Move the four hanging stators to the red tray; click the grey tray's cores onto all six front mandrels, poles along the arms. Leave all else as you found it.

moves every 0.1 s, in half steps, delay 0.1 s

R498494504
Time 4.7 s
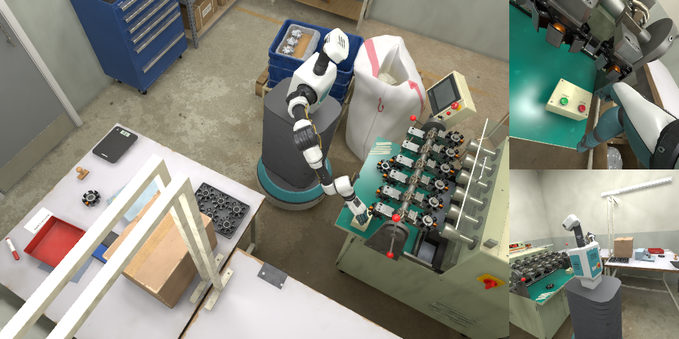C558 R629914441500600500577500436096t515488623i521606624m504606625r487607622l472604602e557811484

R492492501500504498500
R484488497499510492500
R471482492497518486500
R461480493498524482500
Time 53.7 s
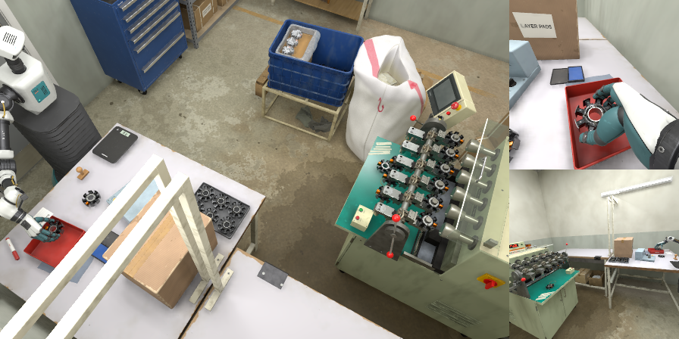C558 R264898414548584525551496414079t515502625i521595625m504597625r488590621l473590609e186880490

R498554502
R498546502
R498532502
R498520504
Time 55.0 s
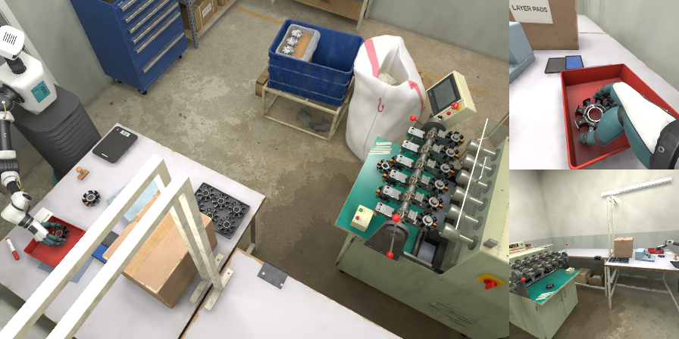C558 R264910414548584524551496414084t515499624i521597626m504598625r489590621l473590609e186884492

Rt500490499i500508499m500509500r499512500l499511495
Rr499512500l499511495
Rt500495499i500501500m500501500r498511500l499508496
Rm500497500r498509500
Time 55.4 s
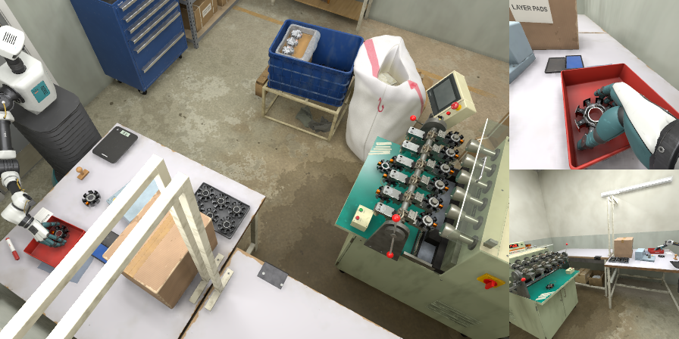C558 R264911414548584524551496414096t515490624i521604625m504606625r489602621l473598606e187884492

Rt500501501r497507500l499504498
Rr497503500
R498488502m500499500
R498474502r498499500
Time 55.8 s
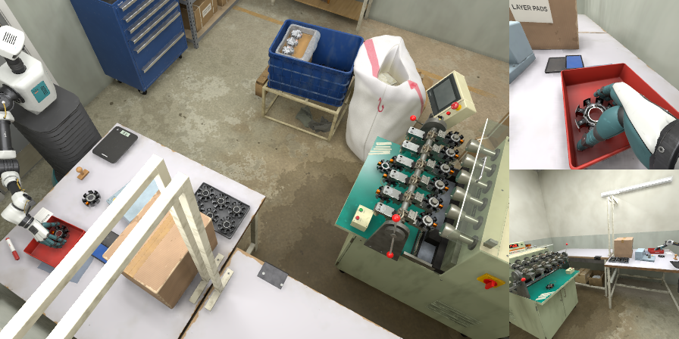C558 R264911414548584525551496414096t515491624i521602625m504603625r487609621l472600605e187884492

R498450502r499497500
R498430504r501495500l500502499
R499416506
R501408506r501497500
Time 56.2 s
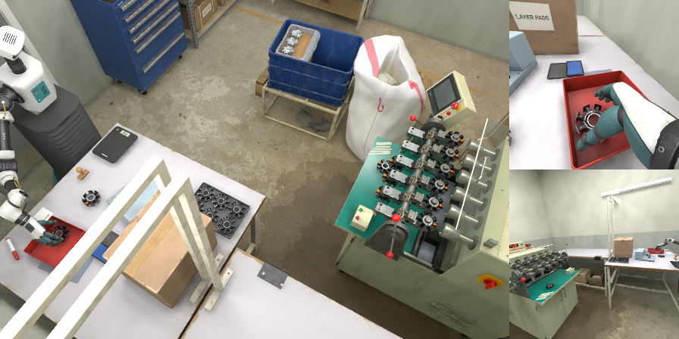C558 R264899414548584525551496414096t515491624i521602625m504602625r487604621l472601604e186881490

R503404512500508498500
R508406525500520498500
R511410537500532496500
R514412545498536496500
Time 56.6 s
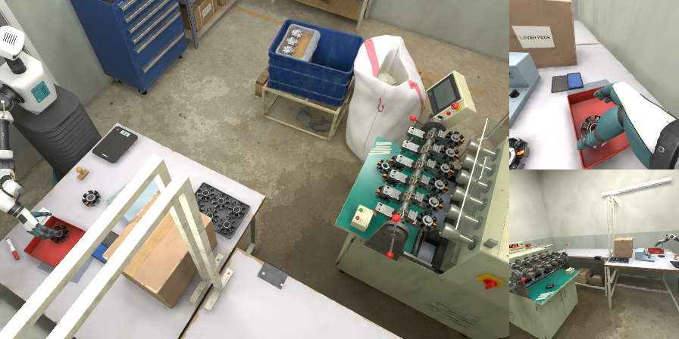C558 R265881418552584518540495408096t515491624i521602625m504602625r487603621l472602604e186879489

R516418547498538496500
R518418547500538496500
R518416545500538496500
R516416545500538498500
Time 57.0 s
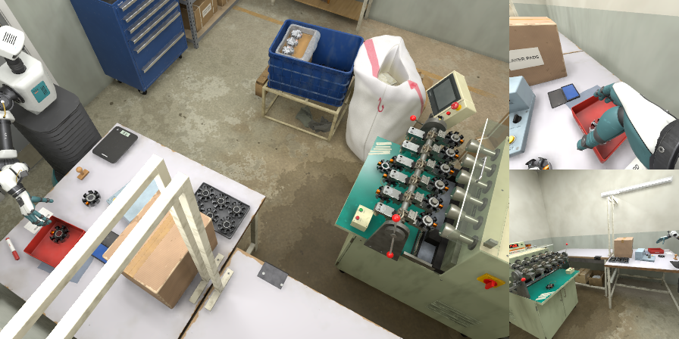C558 R269865426557582503514494401096t515491624i521602625m504602625r487603621l472602604e194882492

R516418545500538498500
R518416545500538496500
R515428541500534498500
R513444533500526498500
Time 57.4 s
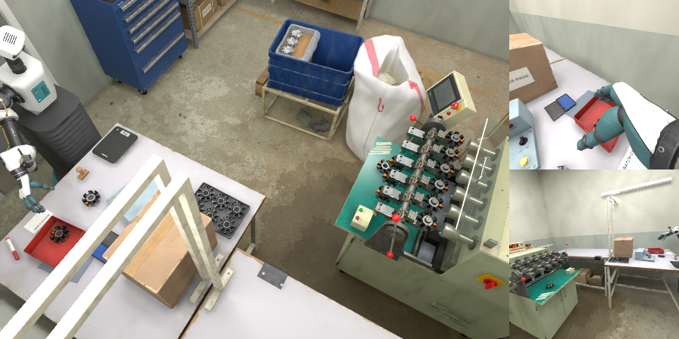C558 R272850433558581487488493401096t515491624i521602625m504602625r487603621l472602604e215879498

R508464521500516500500
hold
hold
hold
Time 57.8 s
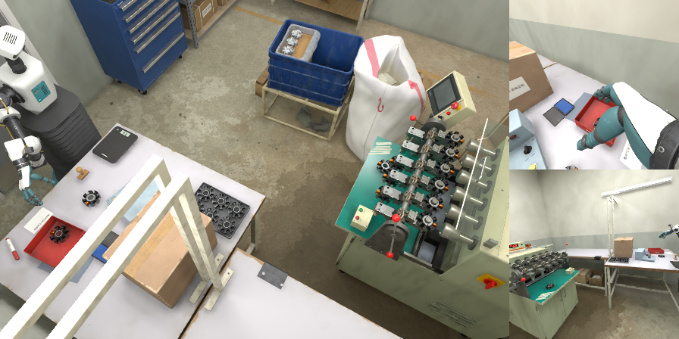C558 R273846435557581483481493402096t515491624i521602625m504602625r487603621l472602604e222876500

hold
hold
B500503499
B501509497
B502516494
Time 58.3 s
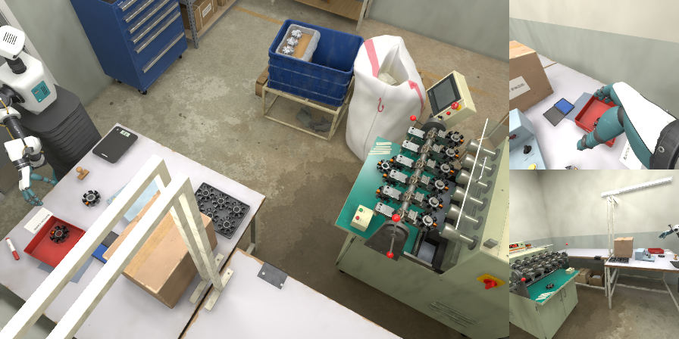C558 R273846435557581484481493402096t515491624i521602625m504602625r487603621l472602604e222876502

B503522491
R503494508 B503529489
B503535487
B504541485
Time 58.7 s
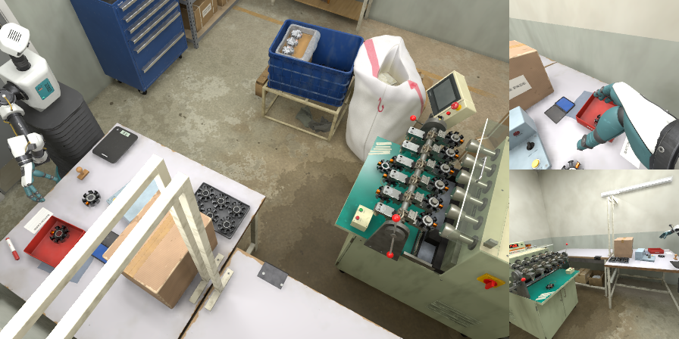C558 R274846442556581482479493403096t515491624i521602625m504602625r487603621l472602604e226876510

B505546482
B506551480
B507556478
B508559477
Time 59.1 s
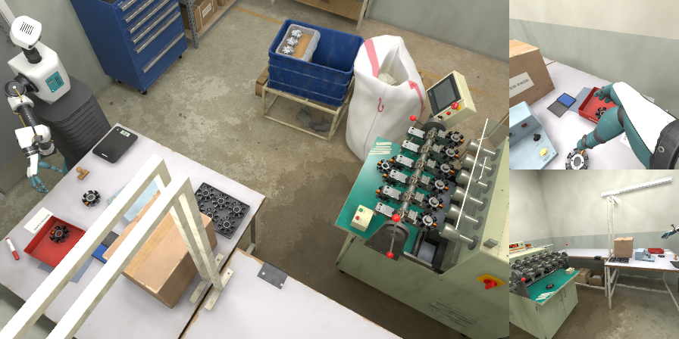C558 R277846454555581479473493404096t515491624i521602625m504602625r487603621l472602604e233876525

B508564476
B508567474
B508570473
B509573472
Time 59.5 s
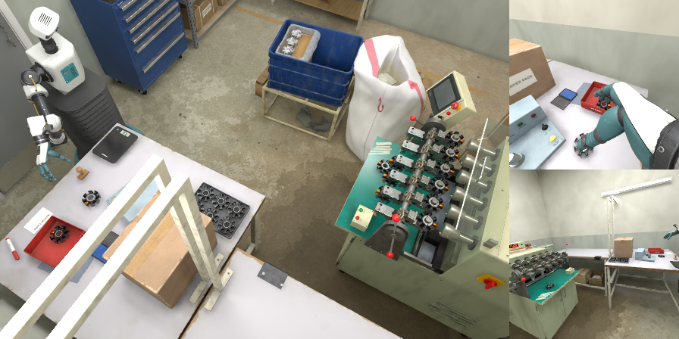C558 R282846469553581475467493406096t515491624i521602625m504602625r487603621l472602604e243876544

B509575472
B510577471
B510577470
B510576470
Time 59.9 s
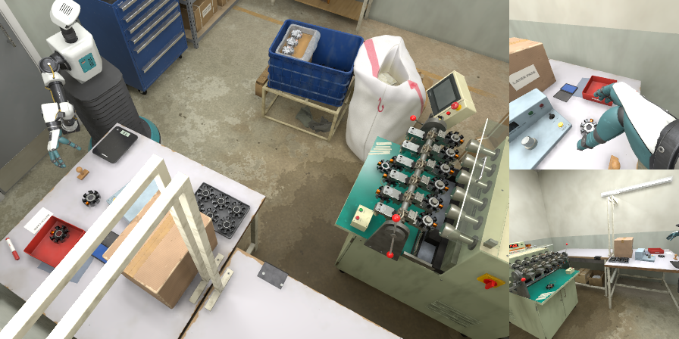C558 R289846487551581471459493409096t515491624i521602625m504602625r487603621l472602604e257876565

B510576470
B509574472
B509574472
B509572472
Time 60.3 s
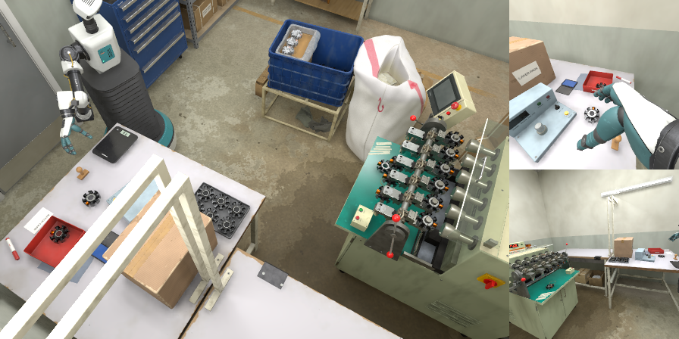C558 R298846504549581467451493413096t515491624i521602625m504602625r487603621l472602604e271876584

B509570473
B508566475
B507562477
B506557478
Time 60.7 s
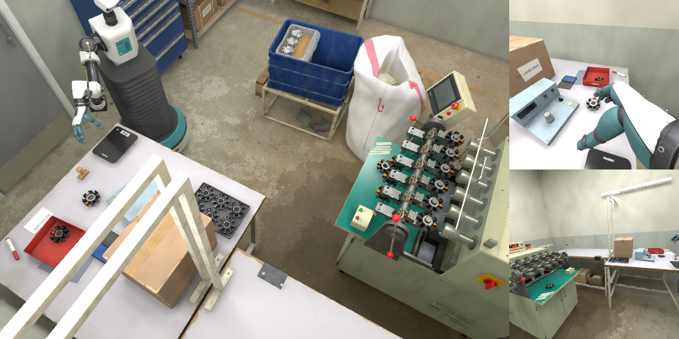C558 R307846519546581463445493417096t515491624i521602625m504602625r487603621l472602604e286876601

B506552479
B506548481
B505542484
B504537486
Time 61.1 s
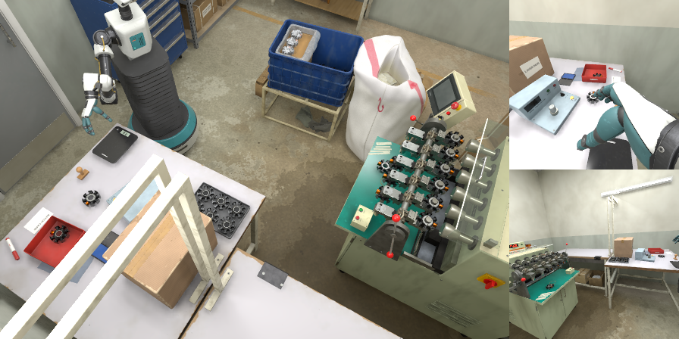C558 R314846530544581460440493420096t515491624i521602625m504602625r487603621l472602604e298876612

B503530488
B502524491
B502517494
B501511496
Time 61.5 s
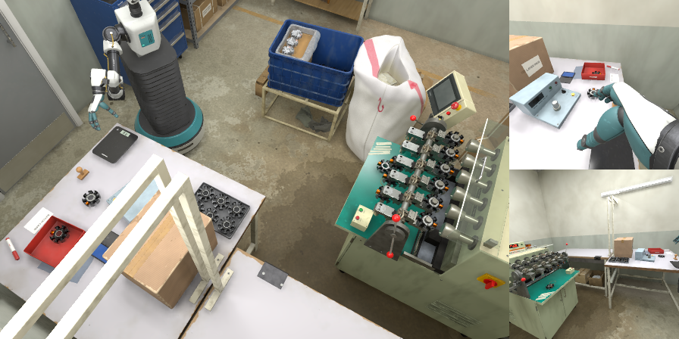C558 R319846536542581459438493422096t515491624i521602625m504602625r487603621l472602604e304876617

hold
B501501500
B504499502
B507499504
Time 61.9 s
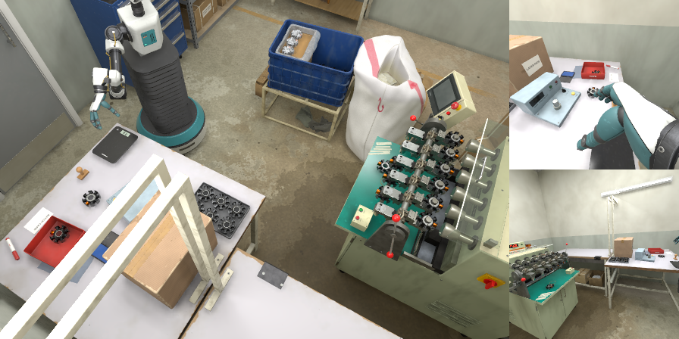C558 R319846536542581459437493422096t515491624i521602625m504602625r487603621l472602604e305876617

B509498505
B512498506
B515498508
B517497510
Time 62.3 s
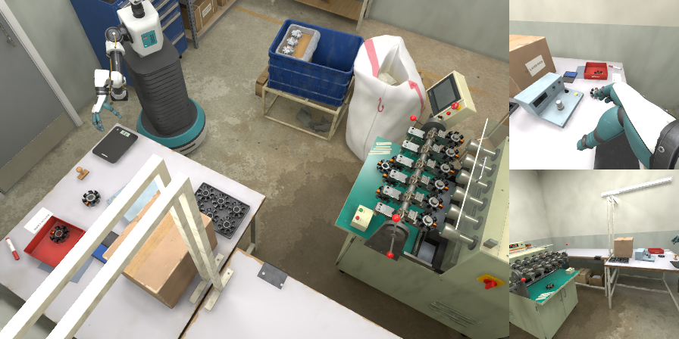C558 R324846532543581460439493421096t515491624i521602625m504602625r487603621l472602604e309876613

B519496511
B522496512
B525496513
B527496515
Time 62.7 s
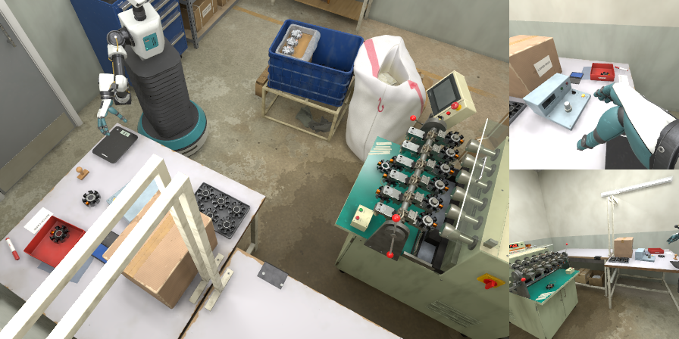C558 R334846524544581461441493419096t515491624i521602625m504602625r487603621l472602604e317876604

B530495517
B532495518
B535494519
B536494520
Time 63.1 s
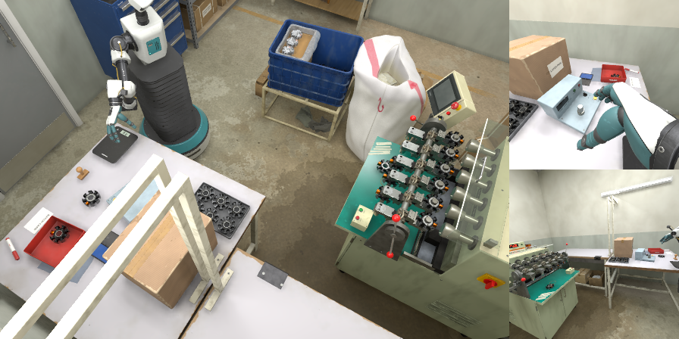C558 R349846513546581463445493417096t515491624i521602625m504602625r487603621l472602604e328876591

B538493521
B540493522
B543493523
B544493524
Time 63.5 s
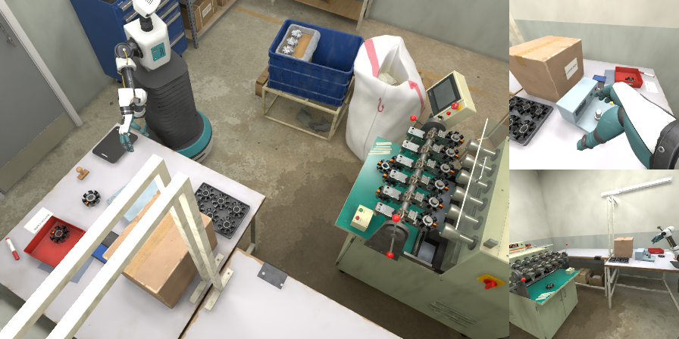C558 R368846500548581466450493413096t515491624i521602625m504602625r487603621l472602604e344876576

B545493525
B547493526
B548492526
B550492527
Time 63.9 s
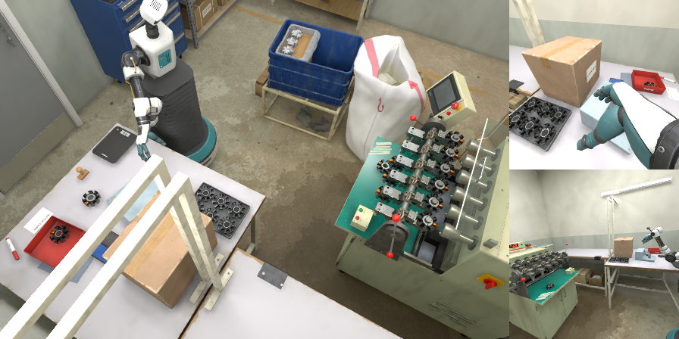C558 R393846486551581470457493410096t515491624i521602625m504602625r487603621l472602604e363876560

B551492528
B553492529
B552491529
B552492529
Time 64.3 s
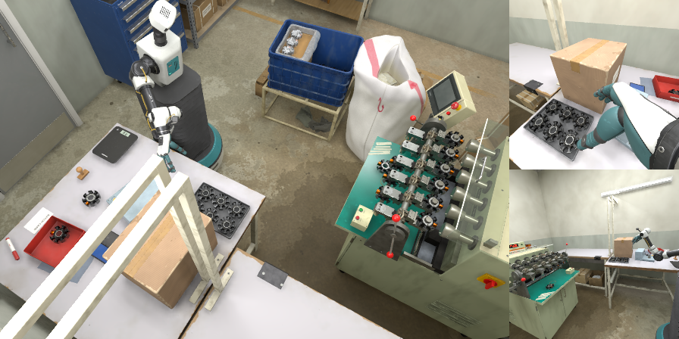C558 R421846472553581474464493407096t515491624i521602625m504602625r487603621l472602604e385876544

B554491530
B555491530
B556491530
B556492530
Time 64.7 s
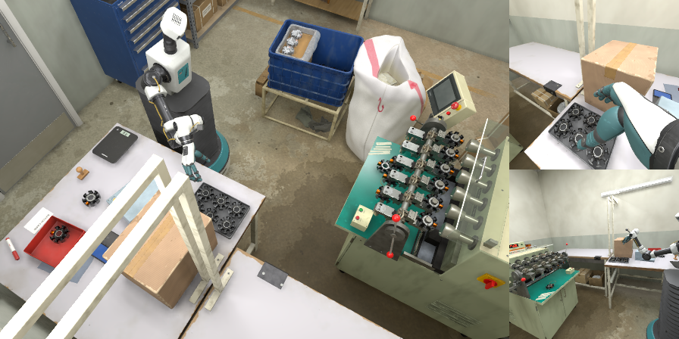C558 R451846461555581478472493404096t515491624i521602625m504602625r487603621l472602604e410876529

B555492531
B555491531
B555491531
B555491530
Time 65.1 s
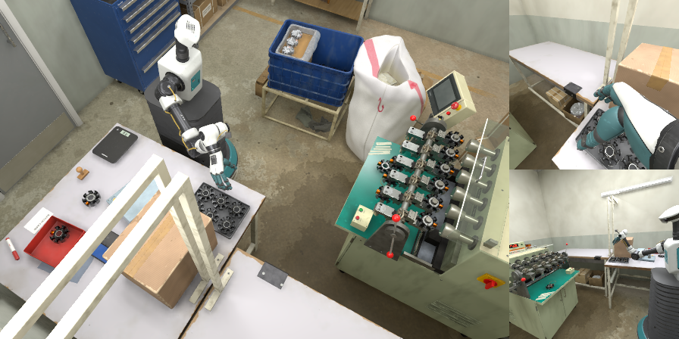C558 R484845452557581483481493402096t515491624i521602625m504602625r487603621l472602604e437876516

B553492529
B553492529
B553492529
B552492528
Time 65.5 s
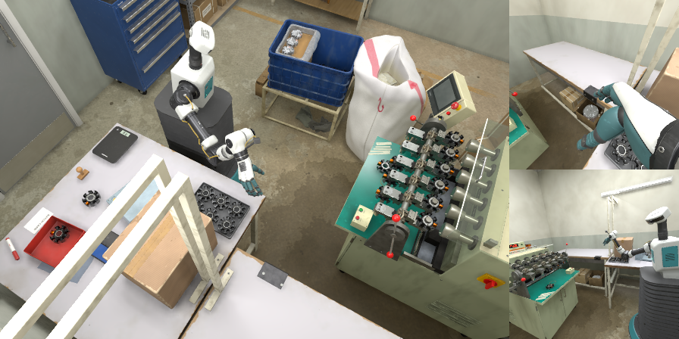C558 R516846446558581488489493401096t515491624i521602625m504602625r487603621l472602604e464876505

B551492528
B549492527
B548492527
B546492525
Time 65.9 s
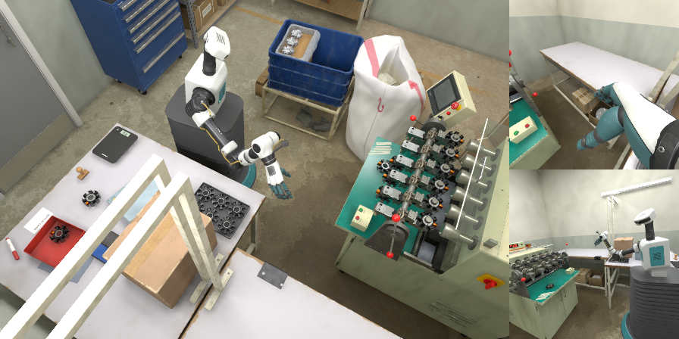C558 R547846442558581493497493400096t515491624i521602625m504602625r487603621l472602604e489876498

B546493525
B544493524
B542493523
B539493522
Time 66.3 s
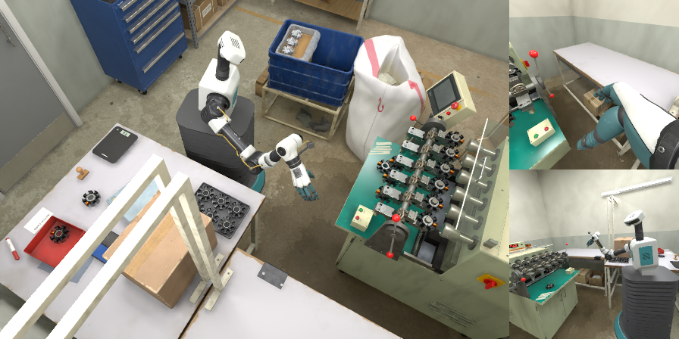C558 R575846442559581497504493400096t515491624i521602625m504602625r487603621l472602604e513876493

B537494521
B536494520
B534494518
B531495517
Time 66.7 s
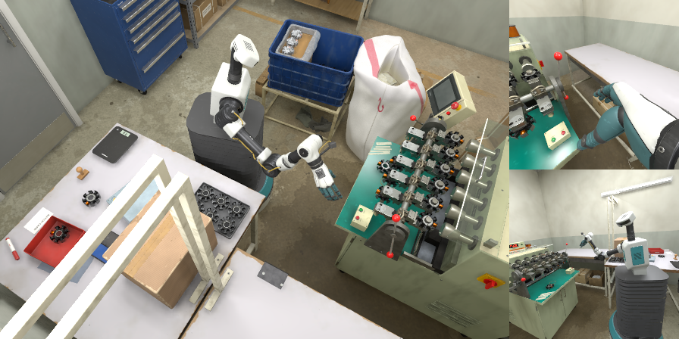C558 R597846442559581501510493401096t515491624i521602625m504602625r487603621l472602604e532876490

B529495516
B527495515
B524496513
B522497512
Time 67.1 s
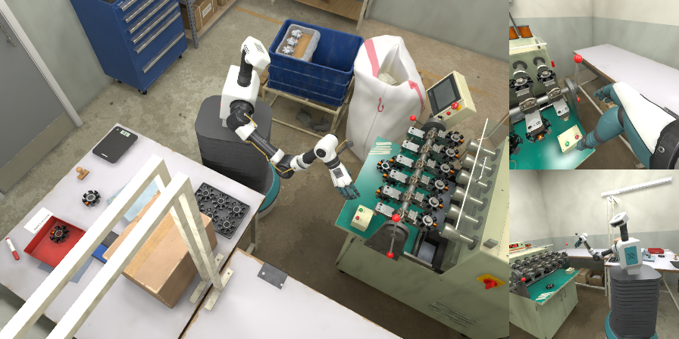C558 R615846444559581503515493401096t515491624i521602625m504602625r487603621l472602604e546876488

B520497511
B517497509
B514497508
B511498506
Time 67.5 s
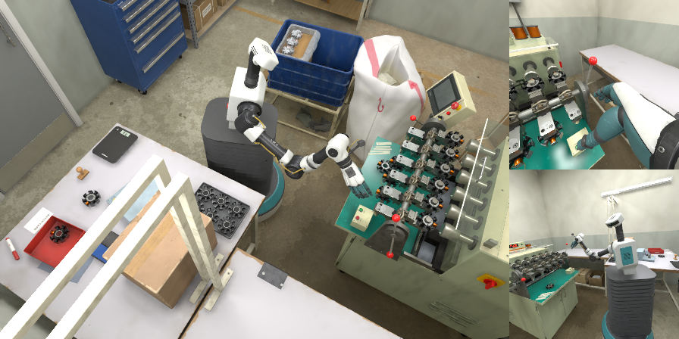C558 R626846445559581505518493402096t515491624i521602625m504602625r487603621l472602604e556876488

B508498505
B506499503
hold
hold
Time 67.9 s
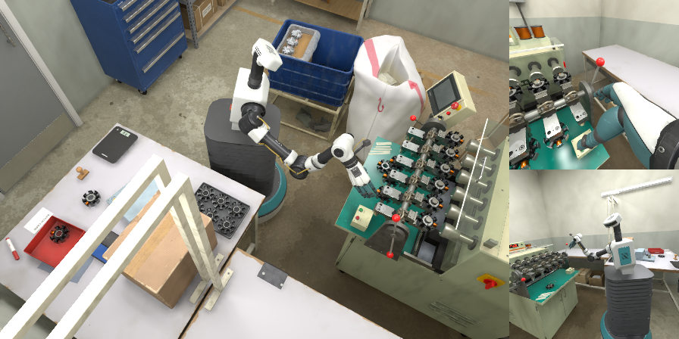C558 R631846446559581506519493402096t515491624i521602625m504602625r487603621l472602604e559876488

hold
hold
hold
hold
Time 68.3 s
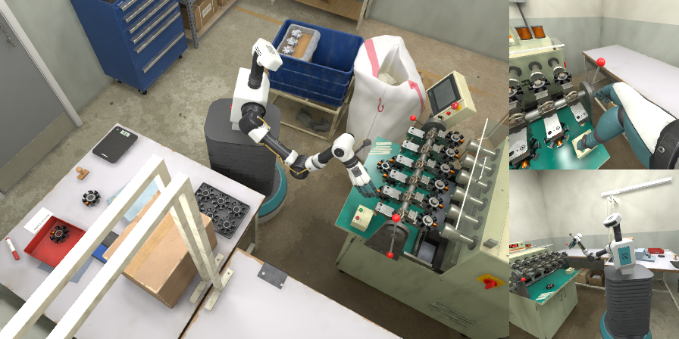C558 R631846446559581506519493402096t515491624i521602625m504602625r487603621l472602604e559876488

hold
hold
hold
R499508516t500498499i500503499m500503500r501503501l500502499
R503524530
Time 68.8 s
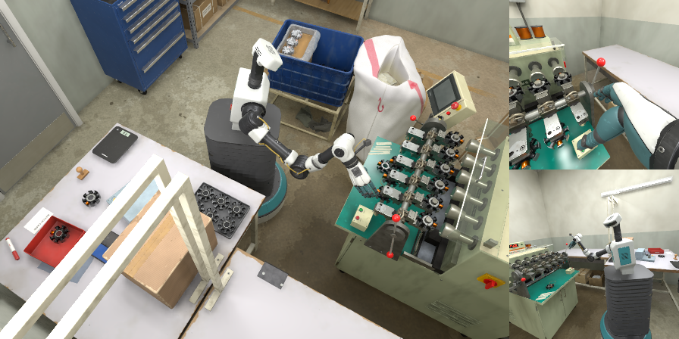C558 R631846446559581506519493402096t515491624i521602625m504602625r487603621l472602604e559877488

R506546550500502500500l500502499
R509560561
R509576563t500499500
R506586552500502500500
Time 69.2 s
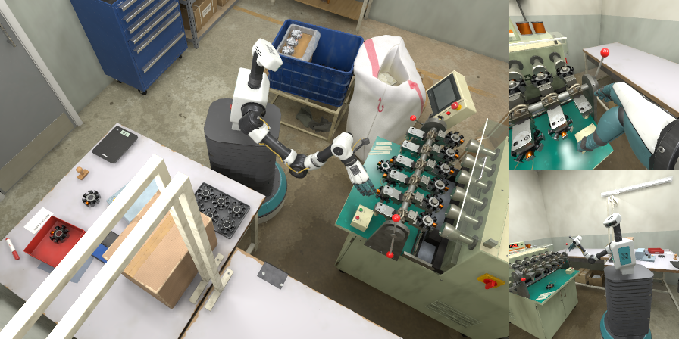C558 R633856456559581505518493402096t515489623i521605624m504605625r488606622l472604603e558887498

R503596536
R502598526500502500500
R502602520500502500500
R502600518
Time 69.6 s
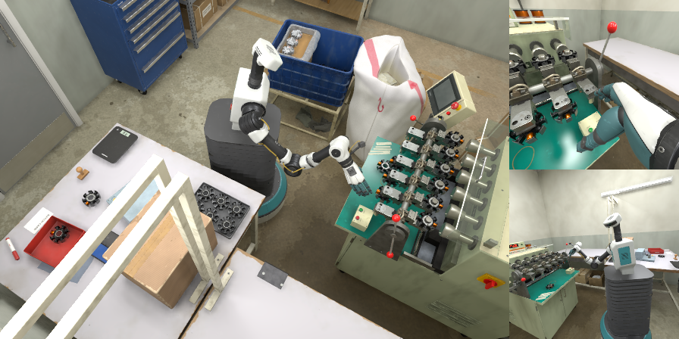C558 R634876462559581504517493402096t515488623i521605624m504605625r488606622l472604603e550900505

R501598516500502500500
R499592516
R499572514
R499550510498502500500
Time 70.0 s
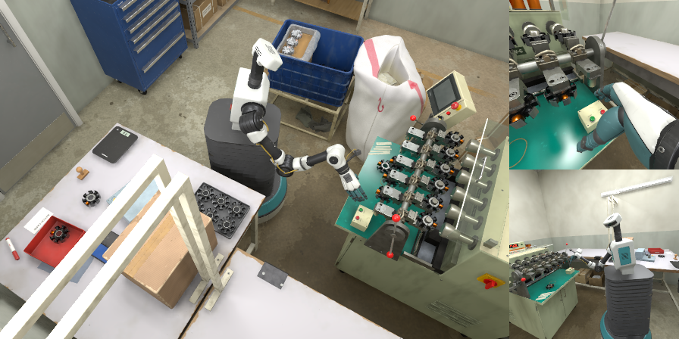C558 R634895465559581504515493401096t515488623i521605624m504605625r488606622l472604603e541908510

R501524506
hold
hold
hold
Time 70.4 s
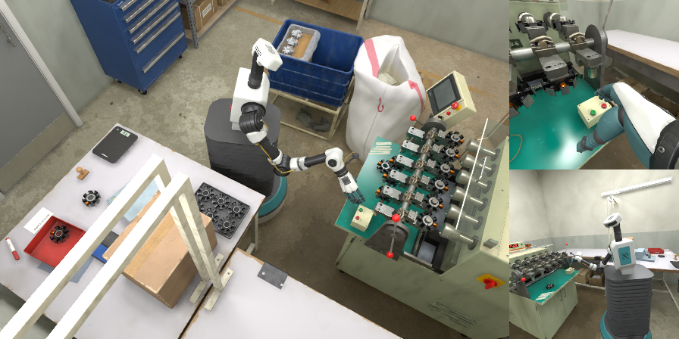C558 R634901466559581503515493401096t515488623i521605624m504605625r488606622l472604603e539910511

hold
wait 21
R511496493
R527494484
R548494476502502498500
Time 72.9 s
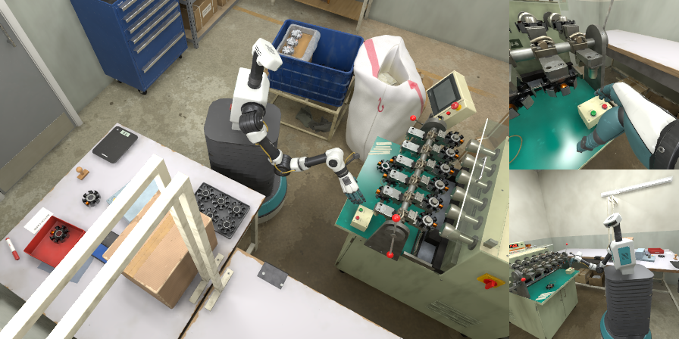C558 R637900464559581503515493401096t515488623i521605624m504605625r488606622l472604603e541908510

R562494477
R568494478500504500500
R569492480498506500500
R565490483
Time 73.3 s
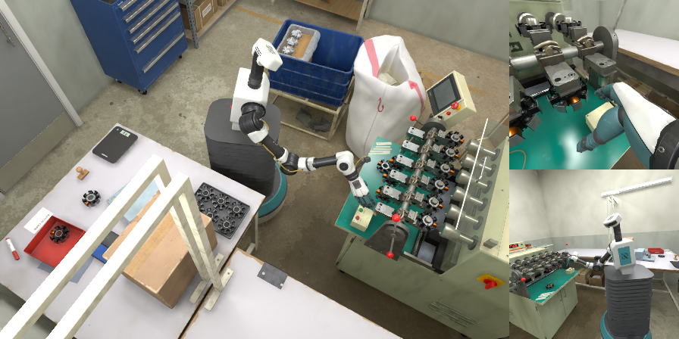C558 R650900459559581502512493401096t515488623i521605624m504605625r488606622l472604603e551900509

R559488485
R543482490500496498500
R528476496500492498500
R518472498500488500500
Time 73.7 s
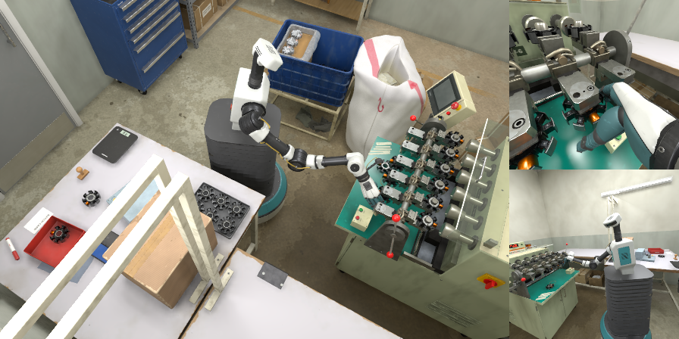C558 R660898457559581503514493401096t515488623i521605624m504605625r488606622l472604603e559892509

R516470503500486500500
R514472505500484500500
R512474505500486498500
R506480501
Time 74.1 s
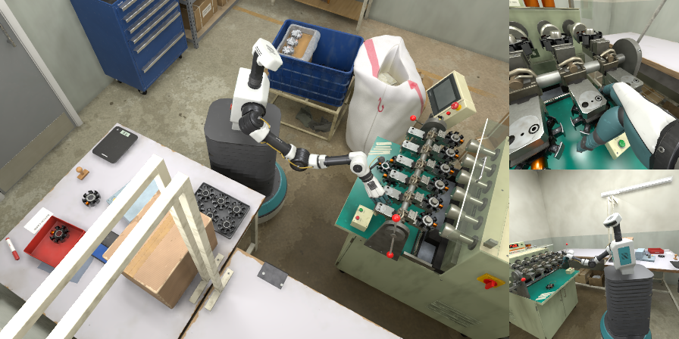C558 R663893457559581509524493403096t515488623i521605624m504605625r488606622l472604603e561889507

hold
hold
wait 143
Rt500515501i500486501m500490500r500490500l500492504
Rt500517501i500484501m500488500r500489500l500491505
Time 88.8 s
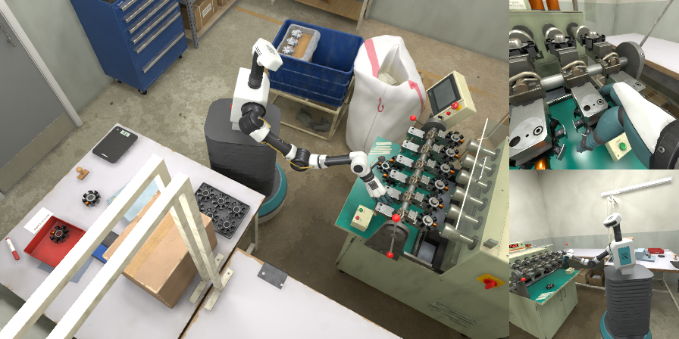C558 R664892457559580509524493403096t515492624i521602625m504603625r488603622l472602604e561888506

Ri500487500m500488500r500490499l500492504
Rt500508501i500497501m500499500r500495499
Rt501531500i500485502m500494500
Rt503552492i499472501m500488500
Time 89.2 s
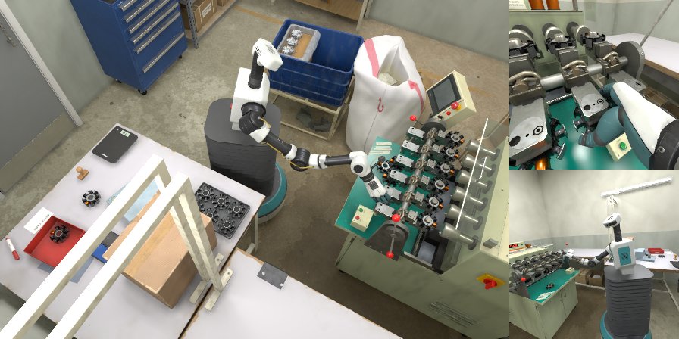C558 R664892457559580509524494403082t515499624i521596625m504596625r488593621l472594607e561888507

Rt504561486i499466498m500484499
Rt504560485i499464498m500482499r500498500l500498501
R498500500
R498506500498500500500
R498514500m501481499
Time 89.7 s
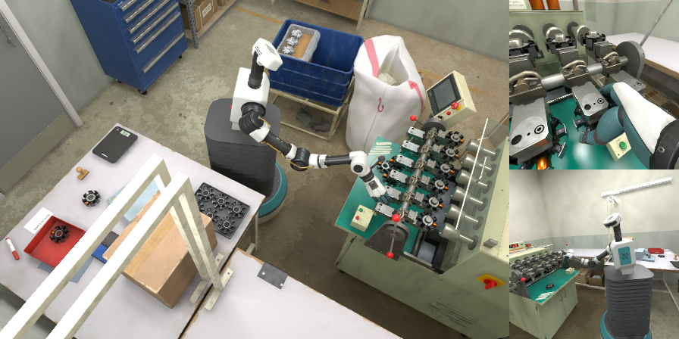C558 R664892458559580510525493403080t516502625i520596625m503597625r488592621l472592608e561889507

R500524498
R500534498
R500542498t502558485r500491500
R498536500
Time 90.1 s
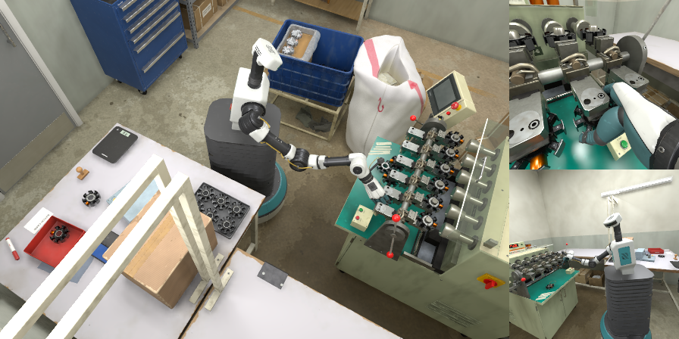C558 R664898458559580509525493403080t516502625i521596625m504597625r488590621l472592608e560890507

R496538500r500497500
R486524503i500463497r499501500
R467504509
R447494514r500495500
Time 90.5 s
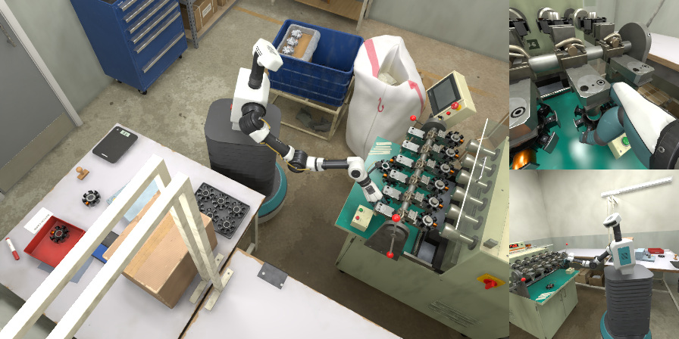C558 R661904458559580509524493403080t514502625i521596625m504597625r488591621l472592608e556895507

R431492518r500491500
R421494519
R415492519r500496500
R415480515r499498500
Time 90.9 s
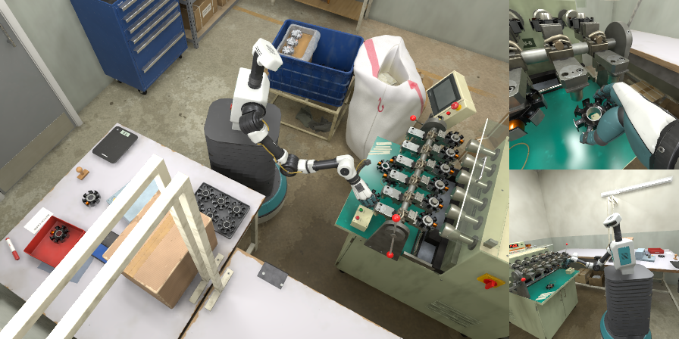C558 R647903461559580509524493403080t514502625i521596625m504597625r488590621l472592608e545904506

R416464507
R431442488500500502500r499495500
R455422468r500493500
R474410452500502502500
